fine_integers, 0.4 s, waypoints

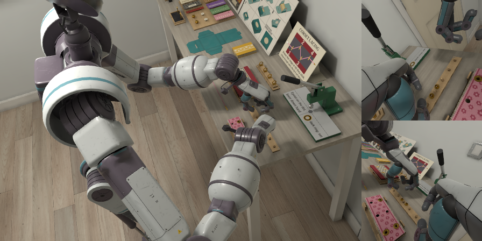R 556 -107 103, 5 30 -95, 84 50 20, 10, tips 24 36 134, 26 80 136, 9 54 92. L 610 60 59, 0 0 -100, -88 48 0, 11, tips 25 -36 133, 26 -80 135, 8 -54 93. Base. Camera 189 -1028 1293, 6 69 -72, 95 -26 -17
55605,-10656,10293,-14494,-26328,-4458,1048,2405,3636,13352,2613,8000,13556,890,5448,9245,60986,5977,5882,15986,-27025,9,1087,2457,-3598,13301,2639,-8031,13482,824,-5419,9312,0,0,0

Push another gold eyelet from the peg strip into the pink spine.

59573,-13697,12990,-13175,-24965,-7894,1081,2403,3597,13353,2614,8008,13552,887,5431,9249,61506,5035,2740,15820,-27159,132,1052,2454,-3600,13231,2637,-8040,13483,818,-5425,9358,-45,-7,-5
